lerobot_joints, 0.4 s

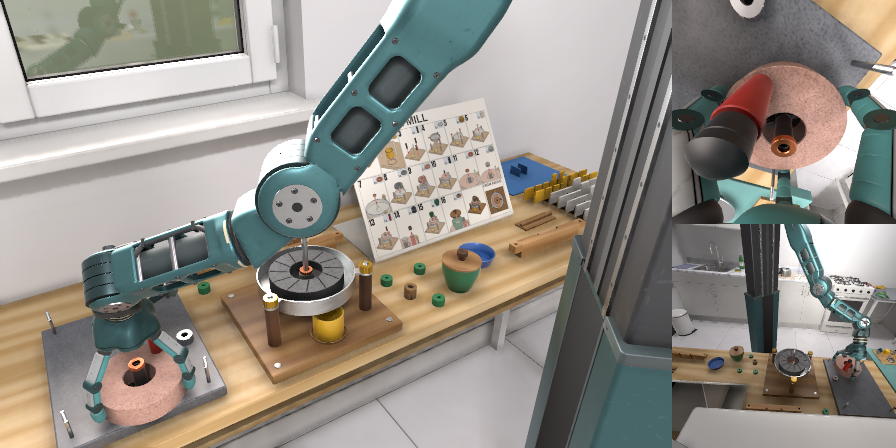R joints -11 30 41 -42 -58 -98, 552 28 25, 0 0 -100, -61 79 0, 132, tips 0 -75 153, 64 37 152, -65 37 153. Torso joints 819. Base. Camera 140 552 633, 16 -85 -50, -98 -18 -2
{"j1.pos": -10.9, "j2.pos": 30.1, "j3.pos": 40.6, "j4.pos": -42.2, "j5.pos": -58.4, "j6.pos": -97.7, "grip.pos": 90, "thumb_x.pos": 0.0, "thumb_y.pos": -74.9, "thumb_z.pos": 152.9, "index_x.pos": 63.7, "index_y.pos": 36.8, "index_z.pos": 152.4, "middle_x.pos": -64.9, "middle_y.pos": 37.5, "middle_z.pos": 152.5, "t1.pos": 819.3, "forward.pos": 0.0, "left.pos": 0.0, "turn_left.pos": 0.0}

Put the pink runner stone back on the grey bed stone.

{"j1.pos": -11.0, "j2.pos": 29.3, "j3.pos": 42.8, "j4.pos": -41.6, "j5.pos": -59.5, "j6.pos": -98.8, "grip.pos": 76, "thumb_x.pos": 0.0, "thumb_y.pos": -35.1, "thumb_z.pos": 152.3, "index_x.pos": 12.8, "index_y.pos": 7.3, "index_z.pos": 145.6, "middle_x.pos": -14.0, "middle_y.pos": 7.9, "middle_z.pos": 146.7, "t1.pos": 819.3, "forward.pos": -0.1, "left.pos": 0.0, "turn_left.pos": 0.0}
